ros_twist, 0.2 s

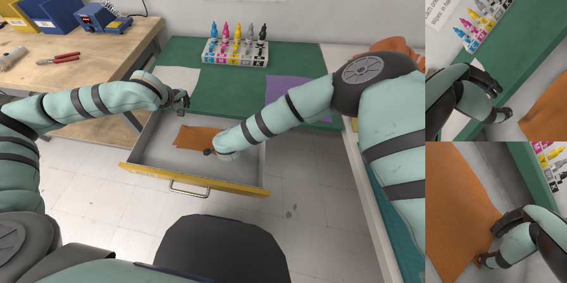R 502 11 711, 7 -17 -98, 100 7 6, 37, tips 12 13 105, 18 63 105, 3 63 105. L 534 196 853, 6 -1 -100, -99 13 -6, 27, tips 13 -19 104, 18 -59 105, 3 -59 105. Base. Head 10 46. Camera 198 16 1244, 48 12 -87, 17 -98 -4

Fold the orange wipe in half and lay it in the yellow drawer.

right_twist: {linear: {x: -0.003, y: -0.001, z: -0.001}, angular: {x: -0.01, y: 0.04, z: 0.04}}
right_gripper: {position: 0.028}
right_thumb: {thumb_x: -0.010, thumb_y: 0.044, thumb_z: -0.008}
right_index: {index_x: 0.000, index_y: -0.030, index_z: -0.005}
right_middle: {middle_x: 0.000, middle_y: -0.016, middle_z: -0.005}
left_twist: {linear: {x: 0.000, y: 0.000, z: 0.000}, angular: {x: 0.00, y: 0.00, z: 0.00}}
left_gripper: {position: 0.027}
left_thumb: {thumb_x: 0.000, thumb_y: 0.000, thumb_z: 0.000}
left_index: {index_x: 0.000, index_y: 0.000, index_z: 0.000}
left_middle: {middle_x: 0.000, middle_y: 0.000, middle_z: 0.000}
cmd_vel: {linear: {x: 0.000, y: 0.000}, angular: {z: 0.00}}
head: {pan: 0.00, tilt: 0.00}
